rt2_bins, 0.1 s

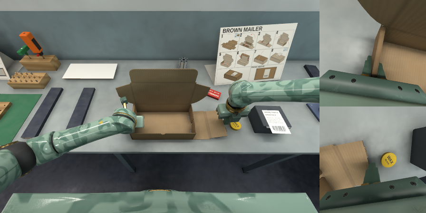R 431 -310 38, 0 -13 -99, 1 -99 13, 0. L 440 121 21, 47 1 -88, 0 -100 -1, 9. Base. Head 0 55. Camera 123 -1 601, 57 0 -82, 0 -100 0

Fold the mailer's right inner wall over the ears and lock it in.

0 128 131 133 126 128 128 255 128 128 128 128 128 128 255 128 128 128 128 128
